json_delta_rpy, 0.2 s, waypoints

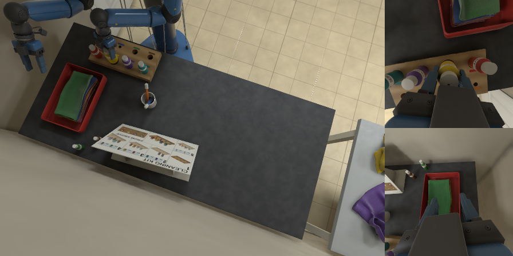R 553 -293 262, 64 8 -77, 12 -99 0, 54. L 336 -94 116, 24 -10 -97, -39 -92 0, 49. Base. Camera 768 485 1188, -17 -5 -98, -29 96 0

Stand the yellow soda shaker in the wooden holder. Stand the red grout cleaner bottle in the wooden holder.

{"right": {"position": {"x": -0.2, "y": 0.0, "z": 0.0}}, "left": {"position": {"x": 0.1, "y": -0.4, "z": 0.2}, "rotation": {"roll": -0.1, "pitch": 0.0, "yaw": 0.0}, "grip": 0.41}, "base": {"forward": 0.0, "left": -0.1, "turn_left": 0.0}}
